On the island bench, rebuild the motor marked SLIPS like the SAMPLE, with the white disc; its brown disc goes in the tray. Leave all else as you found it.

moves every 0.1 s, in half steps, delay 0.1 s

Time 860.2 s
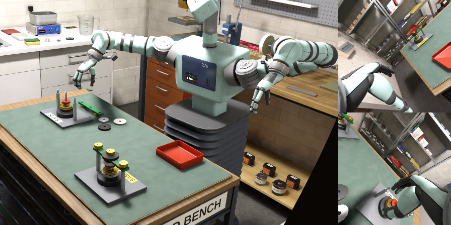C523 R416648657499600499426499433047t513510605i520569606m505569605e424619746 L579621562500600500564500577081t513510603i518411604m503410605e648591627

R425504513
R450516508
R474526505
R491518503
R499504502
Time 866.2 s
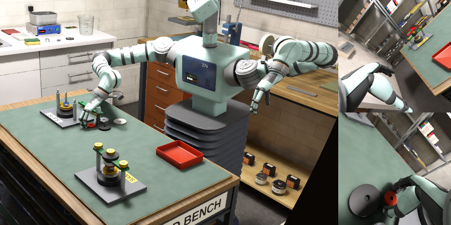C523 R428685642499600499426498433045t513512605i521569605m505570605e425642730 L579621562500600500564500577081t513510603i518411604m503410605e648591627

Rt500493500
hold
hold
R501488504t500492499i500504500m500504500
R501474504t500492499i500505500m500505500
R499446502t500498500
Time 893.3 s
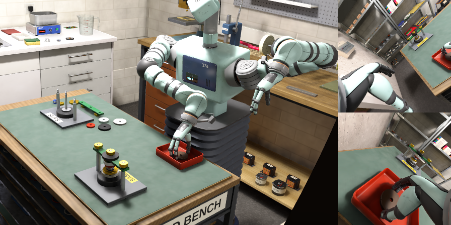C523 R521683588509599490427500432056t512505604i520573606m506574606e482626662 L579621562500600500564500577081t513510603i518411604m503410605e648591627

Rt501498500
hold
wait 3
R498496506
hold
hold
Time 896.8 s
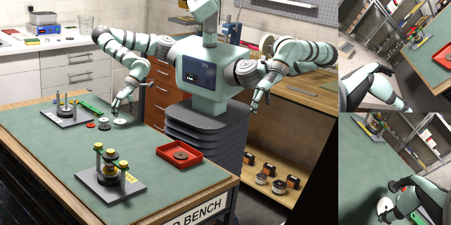C523 R458675653501600497426499432067t513500604i520579606m506579605e425610723 L579620562500600500564500577081t513510603i518411604m503410605e648591627

R499520504501500502500
R501504502
R501498502
hold
R499498502
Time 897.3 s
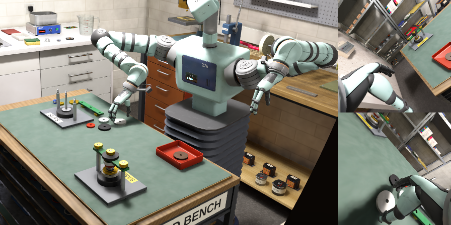C523 R457680655499600499427498432067t513500604i520579606m506579605e425614723 L579621562500600500564500577081t513510603i518411604m503410605e648591627

R497508503
R497516503t500503500i500499500m500497500
R499518504t500505500i500496500m500495500
R499516504t500505500
R501508502t500505500i500497500m500496500
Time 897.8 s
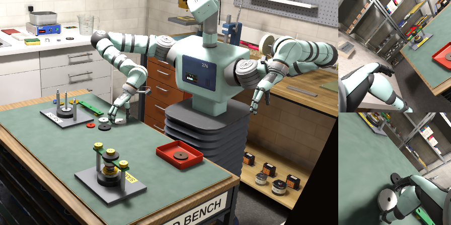C523 R456683655499600499427499432063t513502604i520578606m506576605e425616723 L579621562500600500564500577081t513510603i518411604m503410605e648591627

R501502502t500503500i500497500
Ri500501500
Rt500507500i500498500m500497499
Rt500511500i500496500m500495499
Rt500512500i500495500m500495499
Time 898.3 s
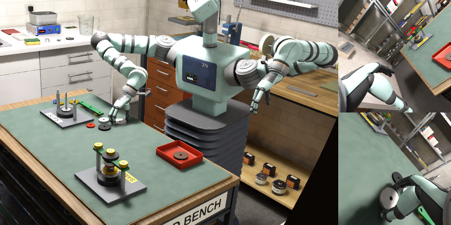C523 R456685655499600499427499432056t513505604i520575606m506573605e424617723 L579621562500600500564500577081t513510603i518411604m503410605e648591627

Rt501512500i500495500m500495500
Rt501512499i500496500m500494500
hold
Rm500494499
R499496502t500512499i500496500m500493499
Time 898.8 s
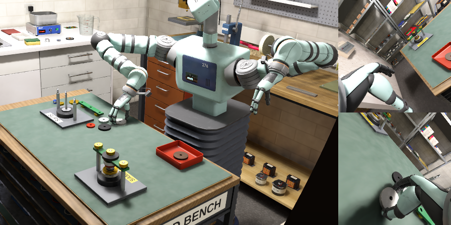C523 R456685656499600499427499432049t513509605i520571606m505570605e425617723 L579621562500600500564500577081t513510603i518411604m503410605e648591627

R499486502
R499472502
R499446502
R501422502
R501406504
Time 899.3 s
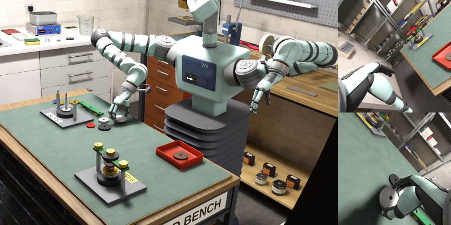C523 R456679655499600499427498432049t513509605i520571606m505570605e425613724 L579621562500600500564500577081t513510603i518411604m503410605e648591627

R495400503
R479404502
R459412504
R435434508
R414456509
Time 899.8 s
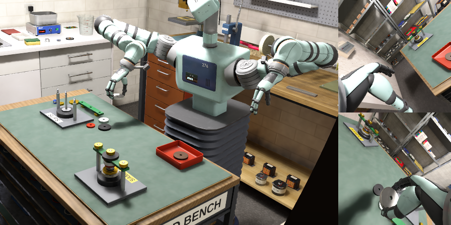C523 R452653656499600499427498432049t513509605i520571606m505570605e427599734 L579621562500600500564500577081t513510603i518411604m503410605e648591627

R403478510
R401492510
R401496510
R401496510
R401498510
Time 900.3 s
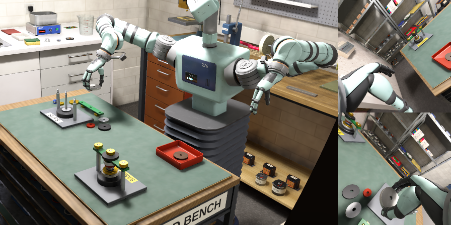C523 R426648658500600499427499432049t513509605i520571606m505570605e427601748 L579620562500600500564500577081t513510603i518411604m503410605e648591627

R403500508
R416500508
R433504507
R457516506
R478524504
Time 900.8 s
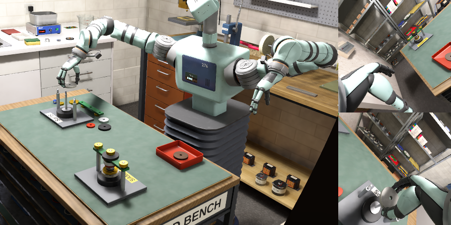C523 R401648659500600499427499432049t513509605i520571606m505570605e427604750 L579620562500600500564500577081t513510603i518411604m503410605e648591627

R493516502
hold
hold
hold
hold
hold
